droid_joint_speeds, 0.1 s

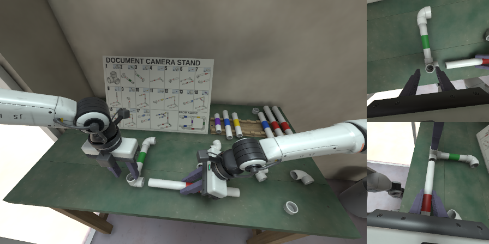R joints 79 52 -108 129 -119 40 12, 350 -56 36, 15 54 -83, 96 -29 -1, 26. L joints 112 29 -127 111 -79 60 57, 408 132 78, 0 0 -100, -28 -96 0, 52. Torso joints 384. Base. Head -10 44. Camera 151 -14 537, 71 -12 -69, -17 -98 0

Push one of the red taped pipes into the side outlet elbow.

[0.00, 0.00, 0.00, 0.00, -0.01, 0.00, 0.01, 1.00, -0.22, -0.14, -0.08, -0.09, -0.19, -0.15, 0.23, 0.60, 0.000, 0.000, 0.000, 0.00, 0.00, 0.00]
